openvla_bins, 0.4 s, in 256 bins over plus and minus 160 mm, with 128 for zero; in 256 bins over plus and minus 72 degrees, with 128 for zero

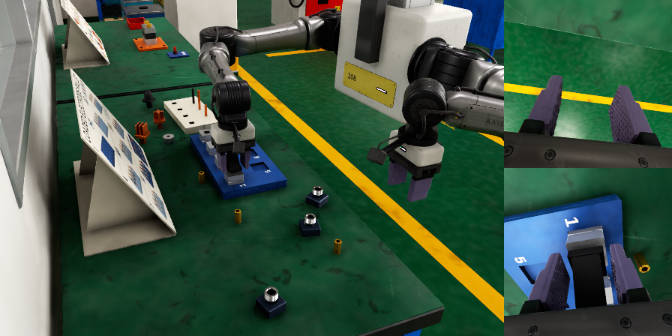R -45 -12 1123, 0 86 51, -94 17 -30, 46. L 304 35 893, 0 86 50, -35 -47 81, 52. Base. Camera 630, 0 -86 -51

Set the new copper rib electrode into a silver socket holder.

125 97 114 128 130 129 146 128 128 128 128 128 128 141 128 128 128
